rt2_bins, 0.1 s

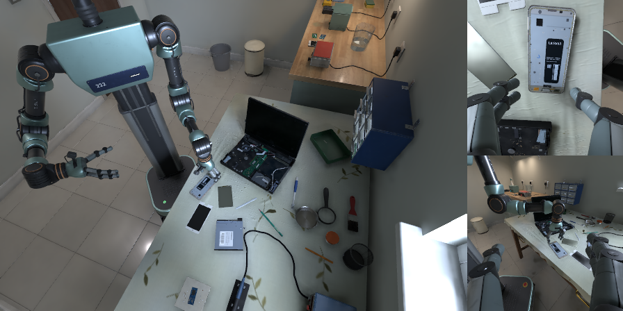R 368 -144 1083, -4 96 -28, 100 6 5, 126, tips 0 -75 146, 12 74 147, -12 74 147. L 422 212 804, 0 0 -100, -87 -49 0, 80, tips 0 49 146, 12 -48 147, -12 -48 147. Camera 1062 112 1804, -56 21 -80, 42 91 -5

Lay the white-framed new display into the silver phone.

0 128 128 128 128 128 128 0 128 128 128 128 128 128 128 128 128 139 125 127 127 126 131 93 128 128 128 128 128 128 128 128 128
